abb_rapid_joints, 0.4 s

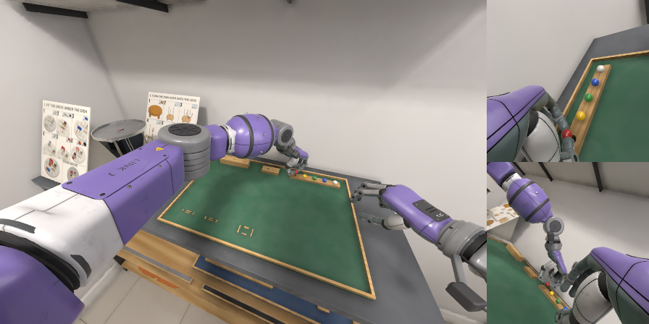R joints 87 67 -71 121 38 -14 37, 535 -108 113, 44 43 -79, 57 55 62, 26, tips 15 26 124, 24 67 125, 6 68 125, -10 40 66. L joints 114 18 -95 48 93 -44 -5, 716 70 22, 0 0 -100, -83 56 0, 3, tips 18 -33 106, 18 -60 107, 6 -44 67, -10 -41 59. Torso joints 386. Base. Head 26 36. Camera 179 38 432, 73 35 -58, 43 -90 0
T_ROB_R: MoveAbsJ [87.3,67.2,-71.3,121.0,38.4,-13.8,36.8], vmax, fine, tool0;
T_ROB_R: g_MoveTo 25.7;
T_ROB_R: Set_thumb [14.8,26.4,124.4];
T_ROB_R: Set_index [23.6,66.6,124.9];
T_ROB_R: Set_middle [5.9,67.6,124.7];
T_ROB_R: Set_ring [-9.8,40.4,65.9];
T_ROB_L: MoveAbsJ [113.5,17.7,-95.2,47.9,93.3,-44.0,-4.8], vmax, fine, tool0;
T_ROB_L: g_MoveTo 3.4;
T_ROB_L: Set_thumb [17.6,-33.2,105.8];
T_ROB_L: Set_index [18.2,-59.5,107.3];
T_ROB_L: Set_middle [6.3,-43.6,67.1];
T_ROB_L: Set_ring [-9.8,-40.7,58.9];
Set_torso [386.5];
Set_base [0.0,0.0,0.0];
Set_head [25.7,35.5];

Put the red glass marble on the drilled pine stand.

T_ROB_R: MoveAbsJ [87.4,67.3,-71.3,121.2,38.4,-14.0,36.8], vmax, fine, tool0;
T_ROB_R: g_MoveTo 25.5;
T_ROB_R: Set_thumb [15.2,26.3,123.9];
T_ROB_R: Set_index [23.6,66.8,125.0];
T_ROB_R: Set_middle [5.9,67.8,124.8];
T_ROB_R: Set_ring [-9.8,40.3,66.6];
T_ROB_L: MoveAbsJ [119.3,24.8,-96.6,60.8,89.7,-46.3,2.4], vmax, fine, tool0;
T_ROB_L: g_MoveTo 0.3;
T_ROB_L: Set_thumb [17.6,-35.0,104.6];
T_ROB_L: Set_index [18.6,-55.8,105.7];
T_ROB_L: Set_middle [6.2,-43.6,65.5];
T_ROB_L: Set_ring [-9.8,-41.1,57.8];
Set_base [0.1,0.2,0.0];
Set_head [25.5,35.5];
